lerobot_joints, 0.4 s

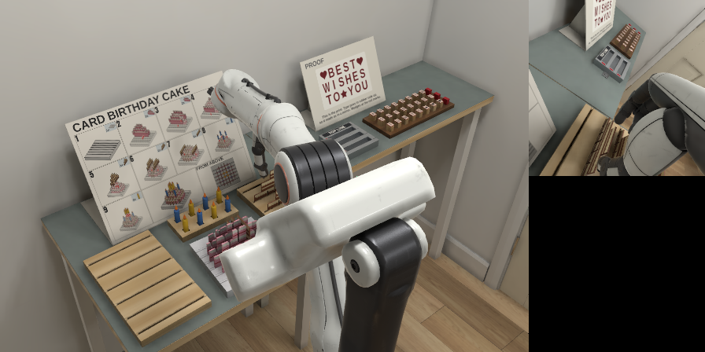R joints 17 29 78 -61 78 64, 666 -312 105, -1 0 -100, 2 -100 0, 39, tips 21 24 177, 21 109 178, 8 62 105, -14 57 94, -31 55 84. Torso joints 349. Base. Camera -234 387 973, 63 -46 -62, -59 -81 0
{"j1.pos": 17.1, "j2.pos": 28.9, "j3.pos": 78.1, "j4.pos": -60.9, "j5.pos": 77.7, "j6.pos": 64.2, "grip.pos": 29, "thumb_x.pos": 21.1, "thumb_y.pos": 24.5, "thumb_z.pos": 176.6, "index_x.pos": 21.3, "index_y.pos": 108.6, "index_z.pos": 177.9, "middle_x.pos": 8.4, "middle_y.pos": 61.6, "middle_z.pos": 105.1, "ring_x.pos": -13.7, "ring_y.pos": 56.9, "ring_z.pos": 93.9, "little_x.pos": -30.5, "little_y.pos": 55.1, "little_z.pos": 84.2, "t1.pos": 349.4, "forward.pos": 0.0, "left.pos": 0.0, "turn_left.pos": 0.0}

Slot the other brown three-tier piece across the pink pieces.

{"j1.pos": 17.0, "j2.pos": 29.2, "j3.pos": 79.3, "j4.pos": -60.8, "j5.pos": 76.2, "j6.pos": 65.9, "grip.pos": 29, "thumb_x.pos": 21.1, "thumb_y.pos": 24.1, "thumb_z.pos": 176.6, "index_x.pos": 21.2, "index_y.pos": 108.5, "index_z.pos": 177.8, "middle_x.pos": 8.3, "middle_y.pos": 61.6, "middle_z.pos": 105.3, "ring_x.pos": -13.7, "ring_y.pos": 56.9, "ring_z.pos": 94.1, "little_x.pos": -30.2, "little_y.pos": 54.4, "little_z.pos": 83.5, "t1.pos": 349.5, "forward.pos": 0.0, "left.pos": 0.0, "turn_left.pos": 0.0}
